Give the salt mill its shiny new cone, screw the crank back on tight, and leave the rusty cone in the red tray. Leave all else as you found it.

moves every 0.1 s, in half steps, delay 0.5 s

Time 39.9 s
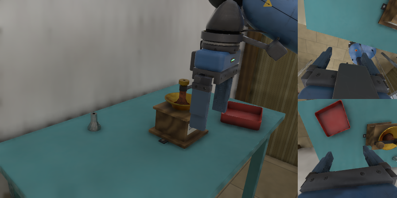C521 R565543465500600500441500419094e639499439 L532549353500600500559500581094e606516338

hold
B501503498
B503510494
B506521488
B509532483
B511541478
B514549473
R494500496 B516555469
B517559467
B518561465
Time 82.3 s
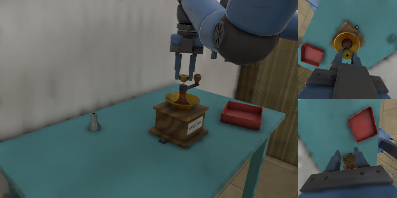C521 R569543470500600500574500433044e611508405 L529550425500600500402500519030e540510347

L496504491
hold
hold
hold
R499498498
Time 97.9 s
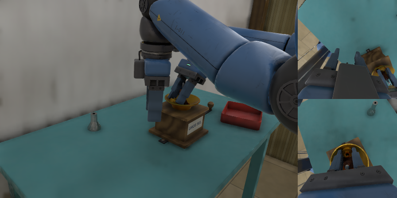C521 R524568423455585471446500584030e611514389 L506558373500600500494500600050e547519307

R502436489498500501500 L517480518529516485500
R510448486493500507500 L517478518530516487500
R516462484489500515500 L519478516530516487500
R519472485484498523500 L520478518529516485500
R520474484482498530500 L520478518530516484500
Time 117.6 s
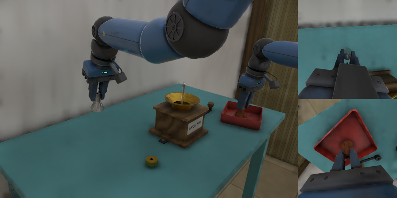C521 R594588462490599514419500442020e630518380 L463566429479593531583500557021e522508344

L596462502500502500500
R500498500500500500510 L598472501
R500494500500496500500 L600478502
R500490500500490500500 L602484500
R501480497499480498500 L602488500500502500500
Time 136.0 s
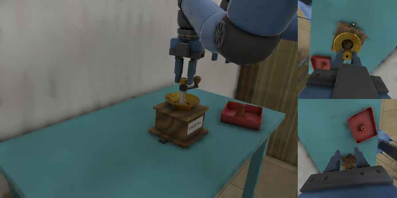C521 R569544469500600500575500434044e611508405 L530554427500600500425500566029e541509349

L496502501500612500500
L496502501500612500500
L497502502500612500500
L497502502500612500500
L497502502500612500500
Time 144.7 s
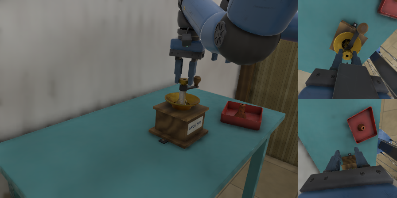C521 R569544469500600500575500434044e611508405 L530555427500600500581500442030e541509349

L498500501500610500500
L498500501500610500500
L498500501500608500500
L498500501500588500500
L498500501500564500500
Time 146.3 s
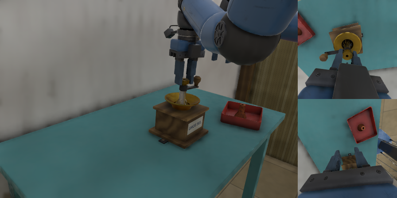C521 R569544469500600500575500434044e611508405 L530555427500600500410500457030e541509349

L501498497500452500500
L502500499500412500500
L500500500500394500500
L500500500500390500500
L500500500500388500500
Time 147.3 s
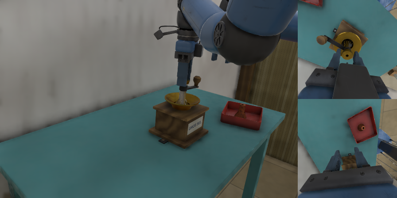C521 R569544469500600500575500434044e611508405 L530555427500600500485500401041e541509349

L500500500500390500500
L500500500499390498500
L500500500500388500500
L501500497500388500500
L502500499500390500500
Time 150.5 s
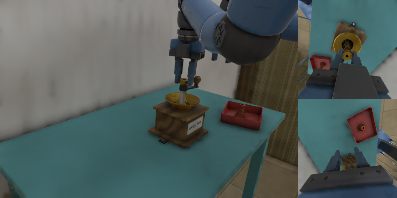C521 R569544469500600500575500434044e611508405 L530555427500600500425500566031e541509349

L498498501500612500500
L498498501500608500500
L498498501500582500500
L498498501500554500500
L498498501500542500500
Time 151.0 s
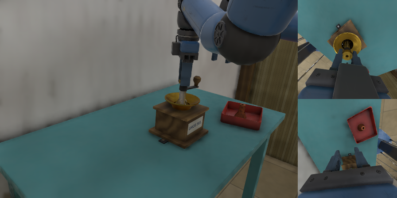C521 R569544469500600500575500434044e611508405 L530555427500600500519500598031e541509349

L498498501500538500500
L498498501500538500500
L498498501502538499500
L498498501502538499500
L498498501500538500500
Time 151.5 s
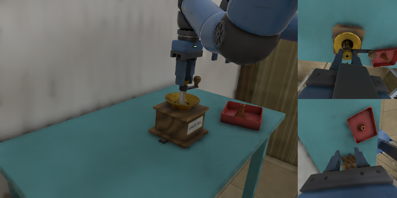C521 R569544469500600500575500434044e611508405 L530555427500600500577500564031e541509349

L498498501500538500500
L498498501500538500500
L498498501500538500500
L498498501500544500500
L497498499502570499500
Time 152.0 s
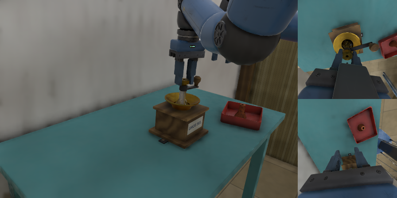C521 R569544469500600500575500434044e611508405 L530555427500600500594500534031e541509349

L497498499502596499500
L497498499500610500500
L498498501501612502500
L498498501501612502500
L498498501500608500500
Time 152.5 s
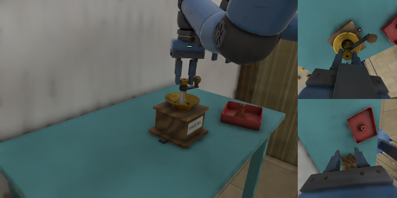C521 R569544469500600500575500434044e611508405 L530555427500600500599500489031e541509349

L497498499500582500500
L497498499501554502500
L497498499501540502500
L497498499500538500500
L498498501500538500500
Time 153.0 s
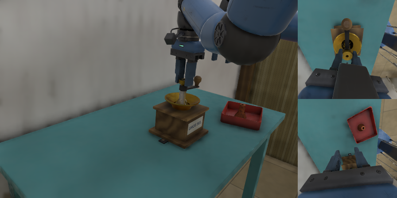C521 R569544469500600500575500434044e611508405 L530555427500600500543500410031e541509349

L498498501500542500500
L498498501500568500500
L497500499501596502500
L497500499502608499500
L498500501502606499500
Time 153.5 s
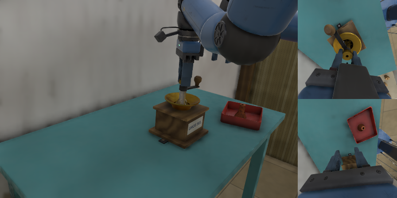C521 R569544469500600500575500434044e611508405 L530555427500600500502500400031e541509349

L498500501500588500500
L498500501501564502500
L498500501503536501500
hold
L498498501500502500500
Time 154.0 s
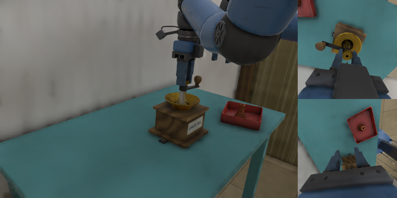C521 R570544469500600500575500434044e611508405 L530555427500600499427500431031e541509349

hold
hold
L498498501500500500511
hold
hold
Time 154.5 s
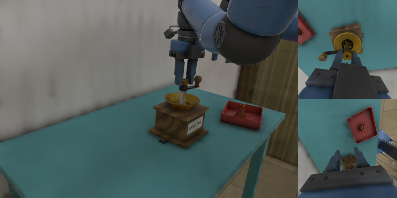C521 R569544469500600500575500434044e611508405 L530555427500600500410500456031e541509349

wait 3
L501500497500492500500
L501500497500454500500
L500500500500412500500
L500500500500394500500
L500500500500390500500
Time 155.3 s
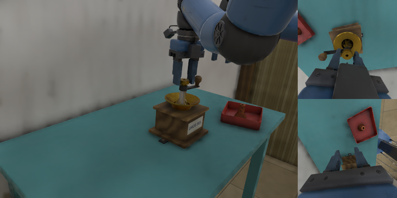C521 R569544469500600500575500434044e611508405 L530555427500600500410500456042e541509349

L500500500500388500500
L500500500500390500500
L502498499500390500500
L502498499500390500500
L500500500500390500500
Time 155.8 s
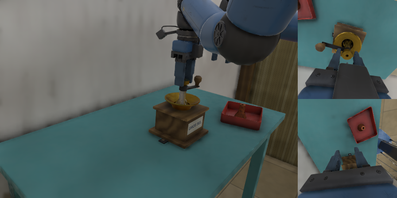C521 R569544469500600500575500434044e611508405 L530555427500600500455500411042e541509349

L500500500500388500500
L500500500500388500500
L500498500500390500500
L500498500499390498500
L500500500499390498500
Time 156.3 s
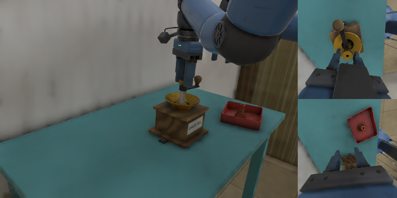C521 R569544469500600500575500434044e611508405 L530555427500600500555500416042e541509349

L499500498500390500500
L501500497500388500500
L502500499500388500500
L500500500500390500500
L500498500500390500500
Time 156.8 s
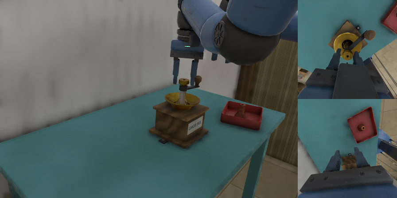C521 R569544469500600500575500434044e611508405 L530555427500600500600500506042e541509349

L500498500500390500500
L500500500500390500500
L500500500500390500500
L500500500500388500500
L502498499500388500500
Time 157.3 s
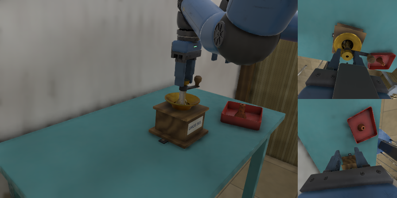C521 R569544469500600500575500434044e611508405 L530555427500600500545500589042e541509349

L502498499500390500500
L500500500500394500485
L500500500500412500500
L500500500500436500500
L500500500500466500500
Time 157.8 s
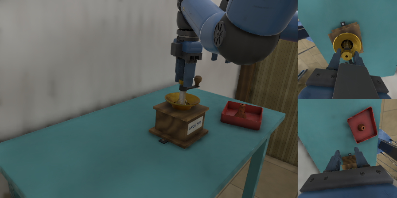C521 R569544469500600500575500434044e611508405 L530555427500600500445500584042e541509349

hold
L497498499
hold
hold
hold
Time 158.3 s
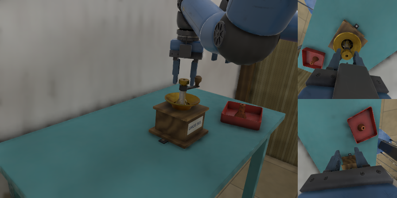C521 R569544469500600500575500434044e611508405 L530555427500600500402500519036e541509349

L497498499501546502500
L497498499501594502500
L497498499501610502500
L497498499501612502500
L497498499501612502500
L497498499501612502500
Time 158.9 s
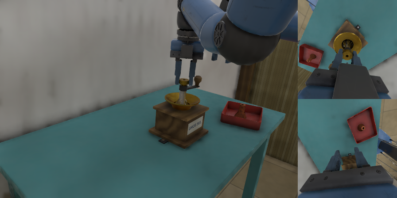C521 R569544469500600500575500434044e611508405 L530555427501600500402501522030e541509349

L497498499501614502500
L497498499501614502500
L497498499500612500500
L496498501502612499500
L496500501502612499500
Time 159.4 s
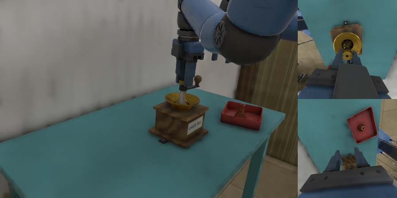C521 R569544469500600500575500434044e611508405 L530555427500600500468500595030e541509349

L497500502501612502500
L497498502501614502500
L498500501503614501500
L498500501502612499500
L498500501500612500500
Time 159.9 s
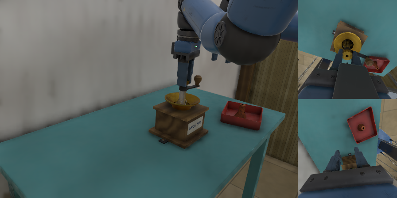C521 R570544469500600500575500434044e611508405 L530555427501600500566500575031e541509349

L498500501500612500500
L498500501500612500500
L498500501500612500500
L498500501500612500500
L498500501500610500500
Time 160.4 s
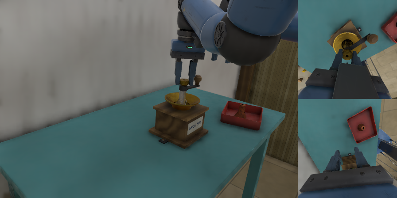C521 R569544469500600500575500434044e611508405 L530555427500600500598500480030e541509349

L498500501500610500500
L498500501500610500500
L498500501502610499500
L498500501502612499500
L500500500500608500500
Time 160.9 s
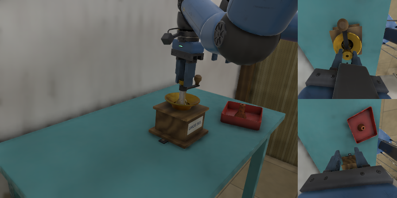C521 R569544469500600500575500434044e611508405 L530555427500600500531500405030e541509349

L500500500501588502500
L500500500500562500500
L497500499500534500500
hold
hold
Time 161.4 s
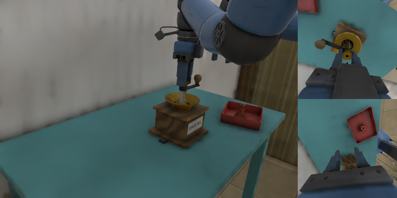C521 R569544469500600500575500434044e611508405 L530555427500600500434500425030e541509349

hold
L499500498500500500511
hold
hold
hold
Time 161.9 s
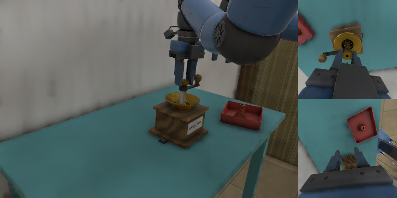C521 R570544469500600500575500434044e611508405 L530555427500600500410500457030e541509349

L500498500
hold
L500500500500492500500
L500500500500452500500
L500500500500412500500
L500500500500394500500
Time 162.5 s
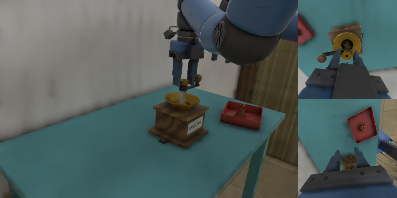C521 R569544469500600500575500434044e611508405 L530555427500600500410500457041e541509349

L500500500500390500500
L502498499500388500500
L502498499500388500500
L500500500500390500500
L500500500500390500500
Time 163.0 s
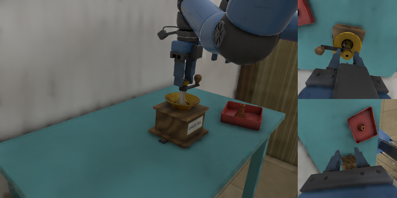C521 R569544469500600500575500434044e611508405 L530555427500600500446500416041e541509349

L500500500500390500500
L500500500500390500500
L499500498500388500500
L501498497500388500500
L502498499500390500500
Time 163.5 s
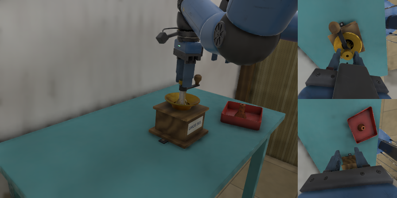C521 R569544469500600500575500434044e611508405 L530555427500600500546500411041e541509349

L500500500499390498500
L500500500499388498500
L500498500500390500500
L500498500500390500500
L500500500500388500500
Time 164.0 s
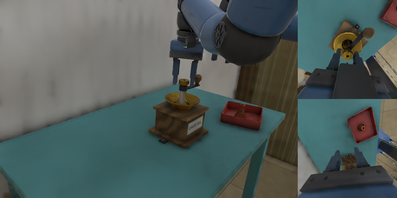C521 R569544469500600500575500434044e611508405 L530555427500600500600500495041e541509349

L500500500500388500500
L502500499500390500500
L502500499500390500500
L500500500500390500500
L500498500500390500500
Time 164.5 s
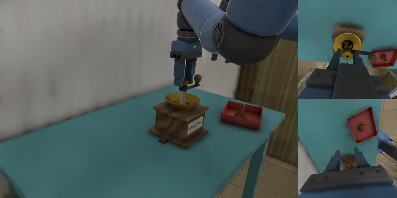C521 R569544469500600500575500434044e611508405 L530555427500600500554500584041e541509349

L500498500500388500500
L500500500500388500500
L500500500500394500460
L499500498500414500500
L499498498500436500500
